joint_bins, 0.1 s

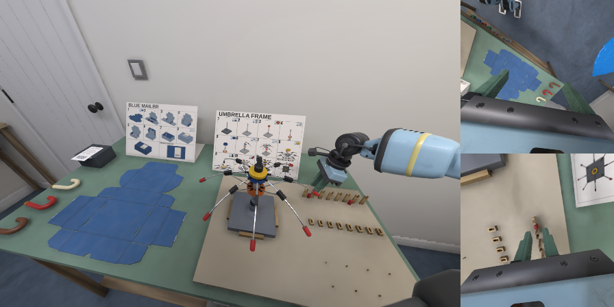R joints 126 66 -118 88 -74 66 -52, 519 -433 898, 8 20 -98, 93 -38 0, 22. L joints 17 123 36 87 124 -115 17, 371 466 1292, 0 0 -100, 0 100 0, 110. Torso joints 431. Base. Head -12 36. Camera 186 -18 1357, 79 -17 -59, -21 -98 0

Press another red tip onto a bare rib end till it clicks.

124 127 128 127 128 124 128 51 128 128 128 128 128 128 128 255 128 128 128 128 128 128
